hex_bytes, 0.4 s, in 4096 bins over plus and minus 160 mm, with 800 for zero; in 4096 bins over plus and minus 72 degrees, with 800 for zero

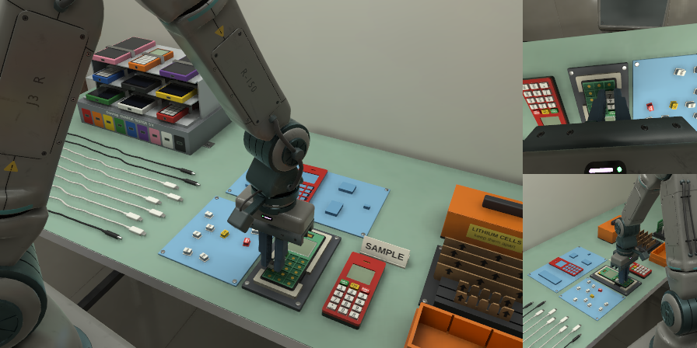R 20 546 547, -1 100 0, -88 0 48, 12. Base. Camera 588, 0 57 82, 100 0 0

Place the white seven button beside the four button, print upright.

7F7801867800800800E78800800800
